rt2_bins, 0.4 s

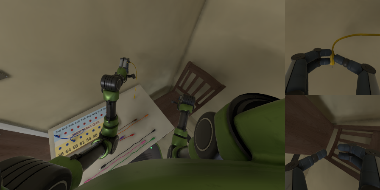R 431 -434 45, 61 -38 -70, 60 -36 71, 25, tips 0 -21 130, 12 20 131, -12 20 131. L 620 -32 403, 90 -43 8, 7 -3 -100, 5, tips 0 11 128, 12 -10 130, -12 -11 130. Base. Camera 100 -16 805, 52 -12 -84, -22 -98 0

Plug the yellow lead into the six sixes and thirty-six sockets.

0 128 128 128 128 128 128 205 128 128 128 128 128 128 128 128 128 122 132 214 111 92 129 255 128 128 128 128 128 128 128 128 128 128 128 128
